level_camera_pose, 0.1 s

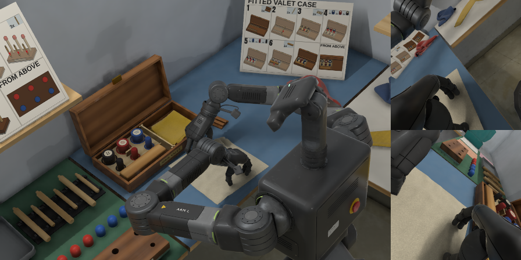R -49 1476 1438, -1 100 -1, -73 -2 -69, 55, tips 15 12 124, 24 82 126, 6 82 125, -10 40 66, -21 40 59. L 73 1475 1306, 1 100 1, -73 1 -69, 55, tips 15 -12 124, 24 -82 126, 6 -82 125, -10 -40 66, -21 -39 60. Base. Camera 1496, -3 69 72, 100 5 0
R488869610499600499427498431055t500500500i500500500m500500500r500500500l500500500 L518869577501600501427501431055t500500500i500500500m500500500r500500500l500500500 B500500500

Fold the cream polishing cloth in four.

R488870610499600499427498431055l501500499 L518870577501600501427501431055
